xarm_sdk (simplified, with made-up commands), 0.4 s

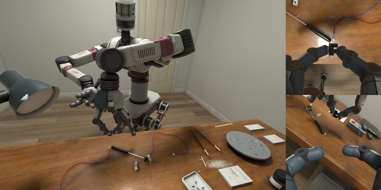R 693 205 94, 46 87 -17, 77 -29 56, 26, tips 0 -23 129, 23 99 132, 0 21 131, -23 99 132. L 764 347 96, 13 8 -99, 68 -73 3, 9, tips 0 14 145, 23 -79 145, 0 -14 147, -23 -79 145. Camera 1025 623 403, -78 -46 -42, -53 85 6
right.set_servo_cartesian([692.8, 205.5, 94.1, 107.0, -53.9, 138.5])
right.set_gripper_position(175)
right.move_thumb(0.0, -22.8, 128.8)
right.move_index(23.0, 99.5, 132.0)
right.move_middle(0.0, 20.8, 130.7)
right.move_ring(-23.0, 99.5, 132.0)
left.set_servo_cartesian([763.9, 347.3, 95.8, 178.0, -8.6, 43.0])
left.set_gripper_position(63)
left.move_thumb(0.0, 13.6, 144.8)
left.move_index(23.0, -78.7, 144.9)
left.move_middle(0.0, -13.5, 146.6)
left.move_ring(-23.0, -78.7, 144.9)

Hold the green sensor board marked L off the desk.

right.set_servo_cartesian([713.0, 236.8, 84.8, 106.6, -53.3, 137.6])
right.set_gripper_position(172)
right.move_thumb(0.0, -23.5, 129.0)
right.move_index(23.0, 103.1, 128.5)
right.move_middle(0.0, 20.5, 130.9)
right.move_ring(-23.0, 103.1, 128.5)
left.set_servo_cartesian([756.0, 330.5, 89.4, 181.1, -13.9, 9.5])
left.set_gripper_position(0)
left.move_thumb(0.0, 3.9, 140.6)
left.move_index(23.0, -79.0, 144.8)
left.move_middle(0.0, 2.9, 139.4)
left.move_ring(-23.0, -79.0, 144.8)
